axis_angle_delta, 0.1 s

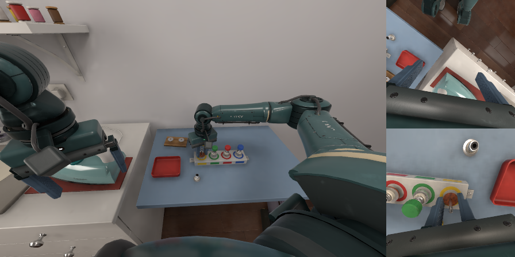R 437 -265 50, 0 0 -100, 11 99 0, 29. L 343 75 247, 0 0 -100, 0 100 0, 110. Base. Camera 106 -41 495, 70 -38 -61, -48 -88 0

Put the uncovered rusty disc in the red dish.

right position: 0.0 0.0 1.8; gripper: 2.1
base: 0.0 0.0 0.0
